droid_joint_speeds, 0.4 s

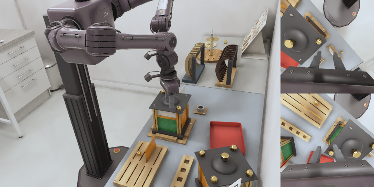R joints 101 26 -113 97 -71 8 122, 480 -101 234, 0 0 -100, -63 78 0, 36. L joints 106 31 -117 119 -67 3 -144, 387 103 236, 0 0 -100, -64 77 0, 36. Torso joints 823. Base. Camera 805 -986 882, -40 75 -53, 91 40 -11

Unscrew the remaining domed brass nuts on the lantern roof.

[-0.05, -0.34, 0.03, -0.41, -0.02, 0.12, 0.66, 0.67, 0.01, -0.35, 0.03, -0.15, 0.05, 0.07, -0.57, 0.67, -0.001, 0.000, 0.000, 0.000]
